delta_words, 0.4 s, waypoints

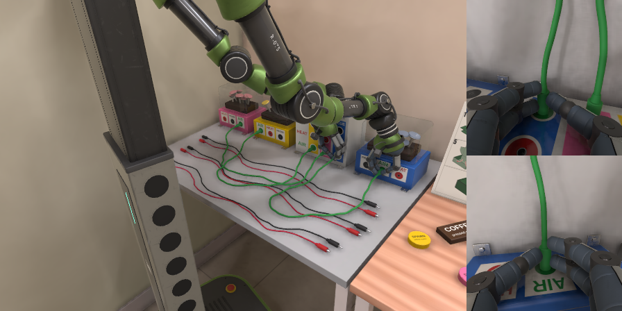R 437 650 966, -6 99 13, -74 -14 65, 5, tips 0 -10 143, 12 11 146, -12 12 146. L 313 650 1092, 27 95 -18, -61 31 73, 5, tips 0 10 143, 12 -11 146, -12 -12 146. Base. Camera 701, -5 49 87, 100 10 0

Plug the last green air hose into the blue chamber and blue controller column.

R left 1 up 8 near 1 tipaway 0 close 1t500495502i500504500m500503500 L left 3 up 9 away 1 tipaway 0t500505501i500496500m500497500 B500500499
